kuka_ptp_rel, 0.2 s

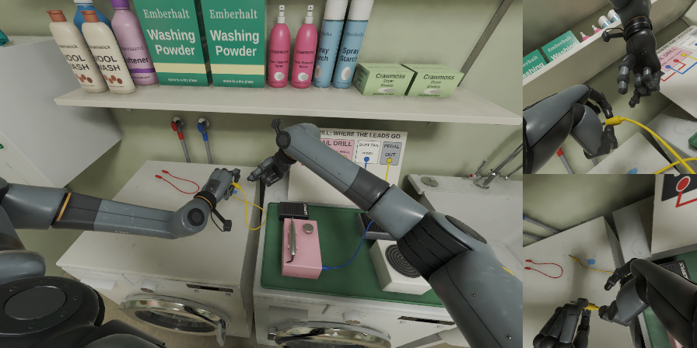R joints 71 12 -55 66 83 -73 96, 580 200 182, -52 71 -47, 59 -10 -80, 17, tips 17 23 124, 26 69 125, 6 44 75, -13 41 67. L joints 45 90 -89 120 -50 -55 139, 561 265 163, 73 -3 -69, -69 1 -73, 2, tips 16 -32 107, 25 -55 108, 6 -45 63, -14 -42 56. Torso joints 716. Base. Camera 130 27 629, 71 23 -66, 31 -95 0

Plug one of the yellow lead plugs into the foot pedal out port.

R: PTP_REL {A1 0.14, A2 -0.21, A3 -0.03, A4 -0.26, A5 -0.02, A6 0.00, A7 0.01}
R: GRIP(17.0)
L: PTP_REL {A1 -0.04, A2 0.08, A3 0.00, A4 -0.07, A5 -0.12, A6 0.08, A7 0.21}
L: GRIP(0.1)
